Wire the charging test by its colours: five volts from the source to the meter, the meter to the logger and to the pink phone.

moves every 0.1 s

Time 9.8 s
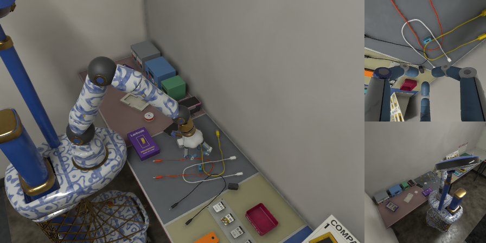C547 R523748443533594499579473556029t500477633i519511633m481511633e437637441

R544518525
R548521527502500502500
R550523529502500504500
R548526527501499508500
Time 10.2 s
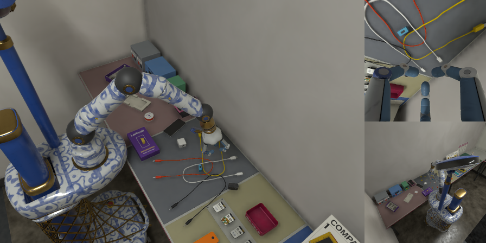C547 R543758455527596501580477555029t500477633i519511633m481511633e456650446

R544528525501499511500
R536530520500500512500
R527529515500500511500
R517525510500500506500
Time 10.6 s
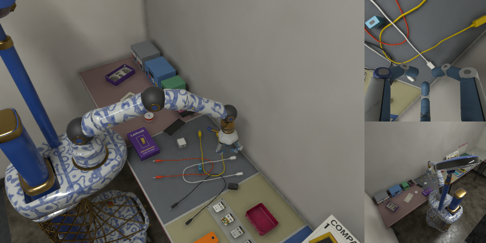C547 R557771464509600502583492555029t500477633i519511633m481511633e475676451

R510520507500500502500
R505511504
R503504501
hold
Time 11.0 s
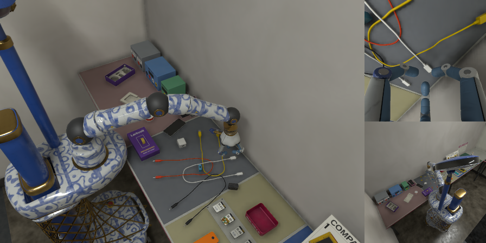C547 R559775465508600501583493555029t500477633i519511633m481511633e478684452

hold
hold
hold
R502509498
R504518496500501501500
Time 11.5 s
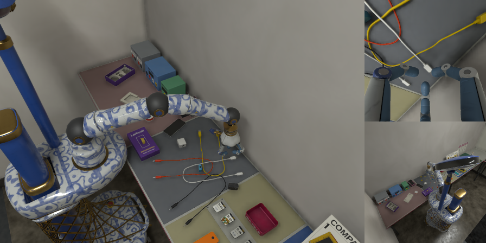C547 R559776465508600501583492555029t500477633i519511633m481511633e479686452

R504521496
R502520497501501500500
R500516499
R500511500
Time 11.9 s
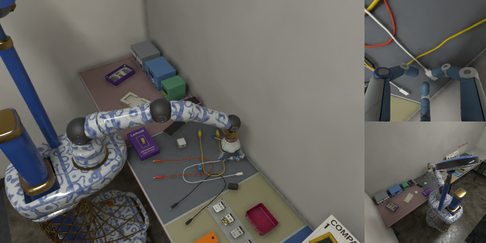C547 R560784463507600502584493554029t500477633i519511633m481511633e481692451

R500506501
R500502500
hold
hold
hold
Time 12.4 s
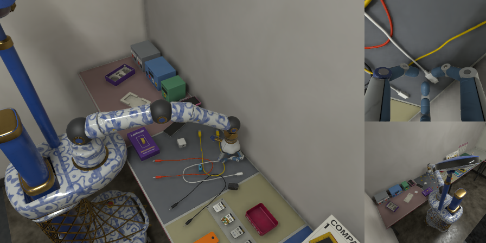C547 R560787463507600502584493554029t500477633i519511633m481511633e481693451

R500503500
R501507500499500500500
R501507500
R500504500
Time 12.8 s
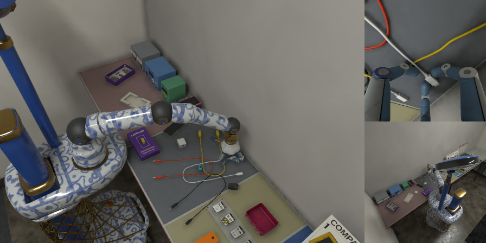C547 R560789463507600501584493554029t500477633i519511633m481511633e481695452

R500501499
hold
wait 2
R500501500
hold
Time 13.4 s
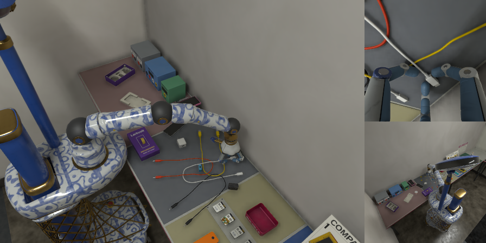C547 R560789463507600501584493554029t500477633i519511633m481511633e481696452

hold
hold
R500501500
R500502500
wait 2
Rt500502501i498498500m502498500
Rt500504501i496497500m504497500
Ri496497500m504497500
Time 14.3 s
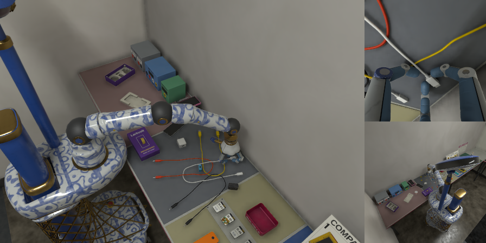C547 R560790463507600501584493554024t500480633i517510633m483510633e481696452

R500502500t500504500i495497500m505497500
Rt500504500i495498500m505497500
Ri500500499m500500499
Rt500504500i500501499m500501499
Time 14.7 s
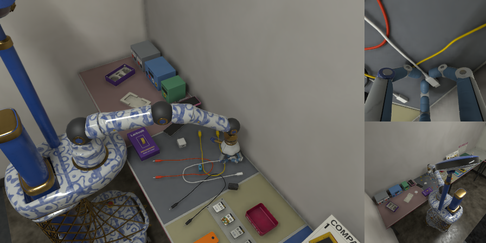C547 R560790463507600501584493554018t500484633i515508633m485508633e481696452

Rt500504500
Rt500504500
Rt500504500
Rt500504500
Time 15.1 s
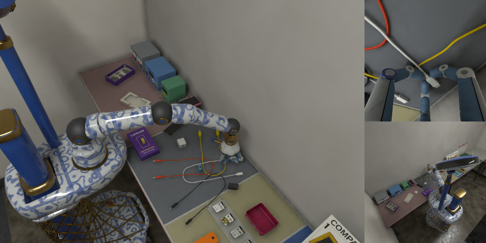C547 R560790463507600501584493554016t500488632i516509633m484509633e481696452

Rt500504500
Rt500504500
Rt500504500
Rt500504500
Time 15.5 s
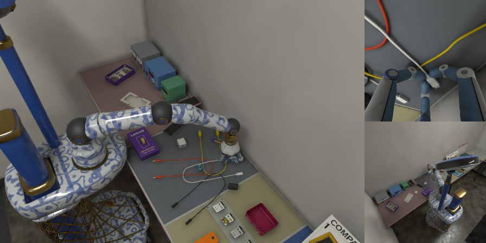C547 R560790463507600501584493554013t500492632i516509632m484509633e481696452

Rt500504500
Rt500504500
Rt500504500
Rt500504500
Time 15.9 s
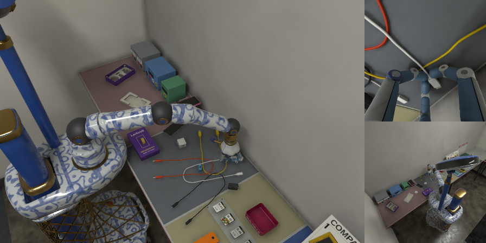C547 R560790463507600501584493554010t500497632i515509632m485509633e481696452

Rt500503498i495497497m505497497
Rt500510492i485491490m516491489
Rt500515486i477487481m523487480
Rt500512490i482489486m516491487
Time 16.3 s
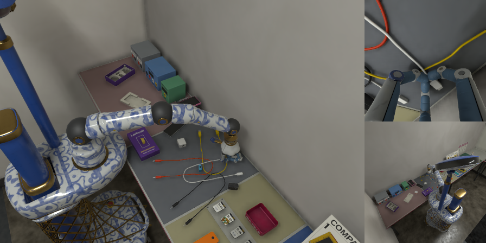C547 R560790463507600501584493554000t500500630i510508630m491506629e482696452

Rm514491489
R500500500i485489488m514491489
R500501500
Rt500512491i484489487
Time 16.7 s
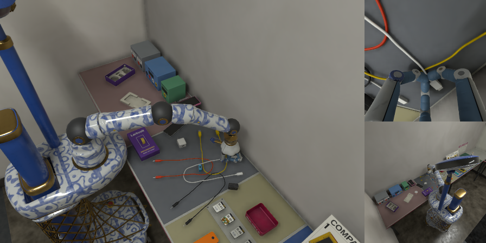C547 R560790463507600501584493554000t500500630i510508630m491505630e482696452

R500501500m515491488
hold
hold
Rt500514489i481488484m517490485
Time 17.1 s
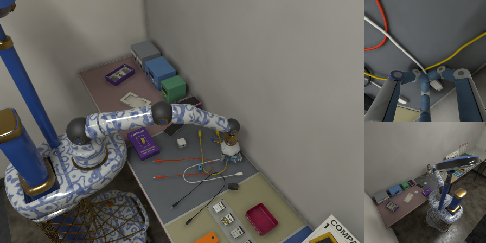C547 R560790463507600501584493554000t500500631i510508631m491505630e482696452

Rt500516486i479486481m519489482
Rt500518484i478485478m521488479
Ri478485478m521487479
hold
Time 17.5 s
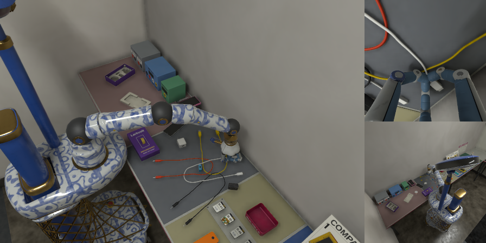C547 R560791463507600501584493554000t500502630i508508630m492505630e482696452

Rt500515486i481486481m519488481
Rt500517484i479485478m521487478
hold
hold
R500493500
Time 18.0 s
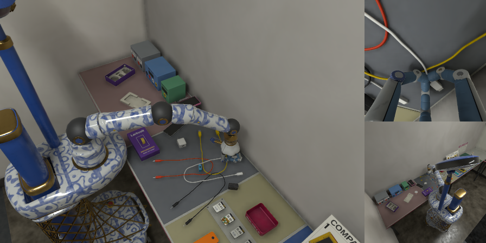C547 R560790463507600501584493554000t500502630i509508630m493505630e482696452

R500485500
R500481500i478484478
R500482500
R500488500
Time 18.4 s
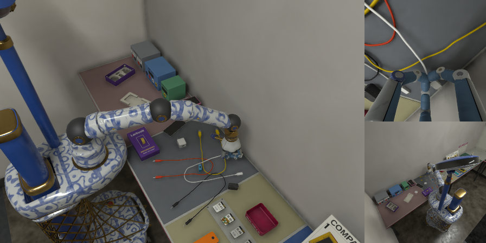C547 R560784463507600501584493554000t500502631i508508631m493505631e481692452

R500494500
hold
hold
hold
R491486500
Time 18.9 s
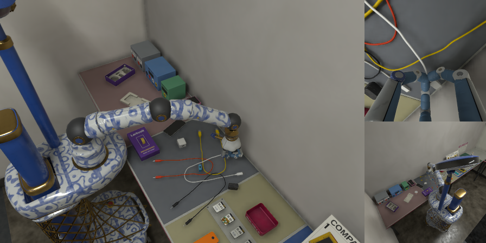C547 R560782463507600501584493554000t500502631i508508631m493505631e480691452

R482471499500499499500
R476460499500499498500
R473456499499499498500
R471454499499498497500
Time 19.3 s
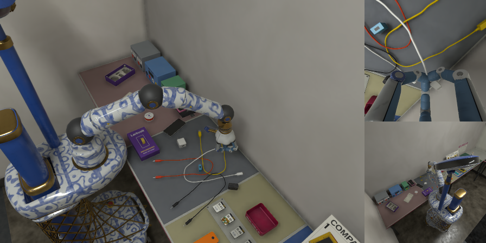C547 R553769463510599501583491555000t500502631i508508631m493505631e472670451

R470451497499497497500
R471451494499497497500
R472452490498497497500
R474452485498497496500
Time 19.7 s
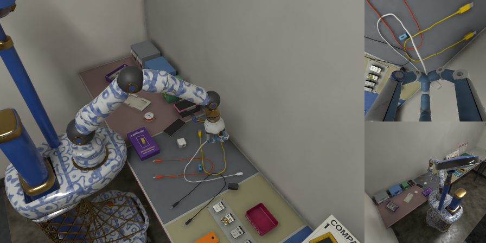C547 R539746460517599500579486559000t500502631i508508631m493505631e455649449

R475452481498497496500
R477453475498497496500
R479455470498497496500
R481458466498496496500
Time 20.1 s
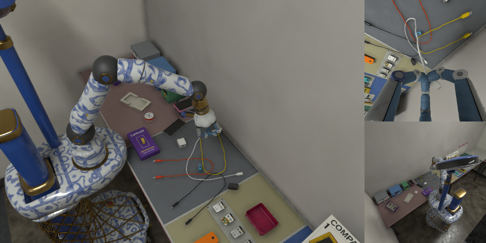C547 R529726450525597498575482563000t500502631i508508631m493505631e437637444

R483459464497496495500
R485459464497497495500
R486458465497497495500
R488455468497496495500
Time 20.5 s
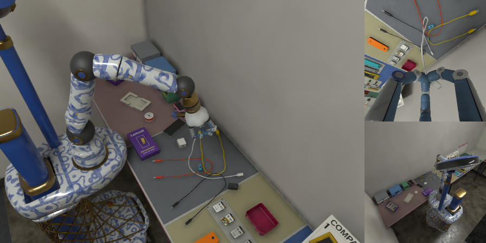C547 R523710436532595496570479568000t500502631i508508631m493505631e422631441

R488452472497496495500
R490449478497497495500
R492447483497497495500
R494446490497497496500
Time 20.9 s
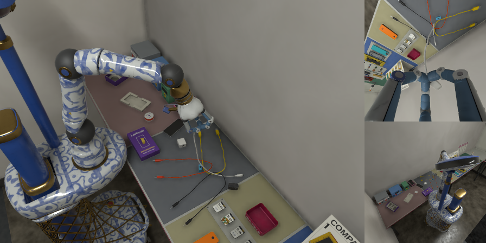C547 R518685424541591494564476573000t500502631i508508631m493505631e413629441

R496444494497497496500
R498444498497497496500
R498445501498498496500
R499445502498498496500
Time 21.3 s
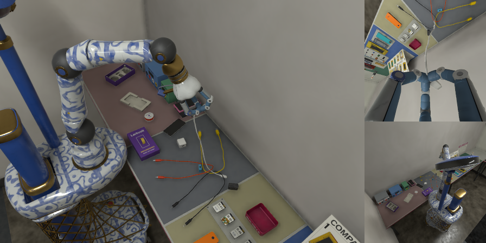C547 R517664422546588493559475576000t500502631i508508631m493505631e411629441

R499446502498498496500
R499452502498498497500m521487477
R500458502498499497500
R501466502
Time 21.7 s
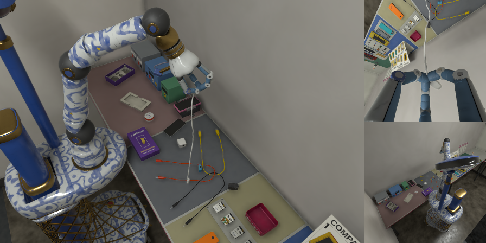C547 R517639423551585492556474579000t500502631i508508631m493504631e417630440

R501474502499499499500
R501486501
R500494501
R500498500
